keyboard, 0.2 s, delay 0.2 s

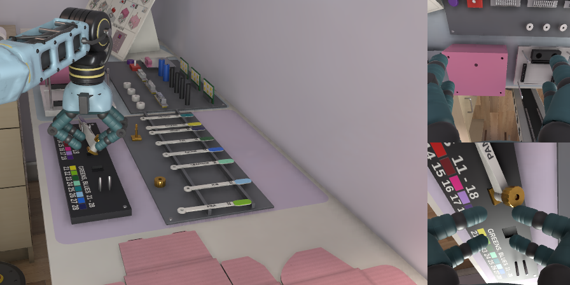R -197 403 783, 0 100 0, 100 0 9, 23, tips 19 -18 109, 19 20 110, -19 20 109, -19 -20 109. L -258 191 1289, 0 100 0, 38 0 -92, 112, tips 19 66 131, 19 -66 131, -19 -66 131, -19 66 131. Base. Camera 1216, 3 43 90, 100 -8 0

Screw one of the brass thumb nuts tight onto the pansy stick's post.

R> d3 f1 w2 q10 x11 thumb 0 2 0 index 0 -1 0 middle 0 -2 0 ring 0 2 0 L> d1
